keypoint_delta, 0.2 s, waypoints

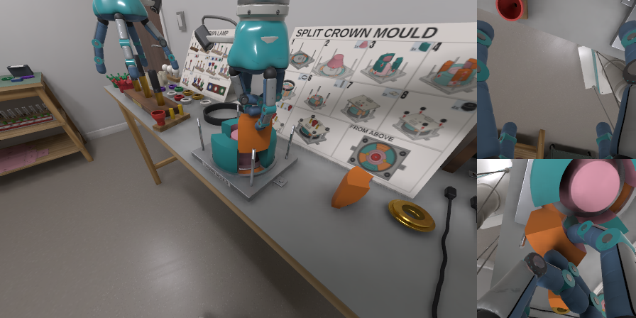R 28 113 258, 0 100 4, 94 -1 33, 0, tips 0 22 81, 22 0 124, 0 -5 105, -20 0 123. L -216 56 400, 0 100 -1, 95 0 32, 126, tips 0 73 123, 73 0 123, 0 -73 123, -73 0 123. Base. Head 11 38. Camera 251, 0 62 78, 100 0 0

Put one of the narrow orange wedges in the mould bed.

R499518500500501500500501500t500501501i493500497m500495497r508500497 L500500500t500500500i500500500m500500500r500500500
